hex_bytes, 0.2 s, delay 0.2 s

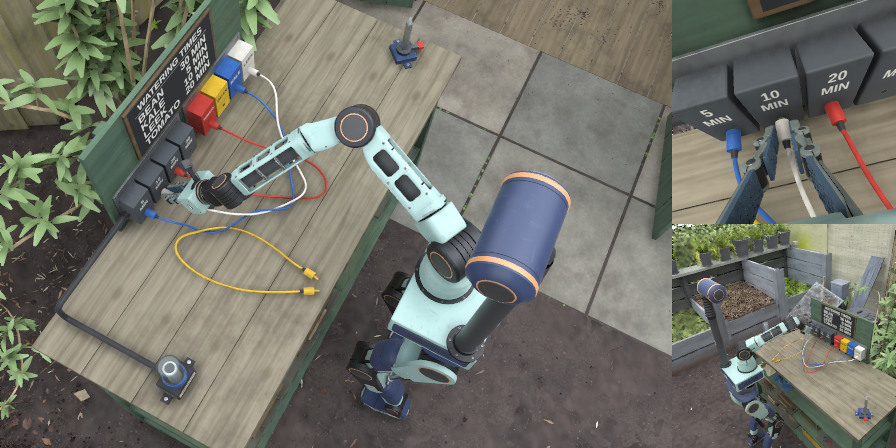R -344 1687 869, -62 71 33, 47 0 88, 18. Base. Camera 1777, 5 90 42, 100 -6 0

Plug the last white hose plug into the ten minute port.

82E80D82E7FE82F7F7FF4800800800
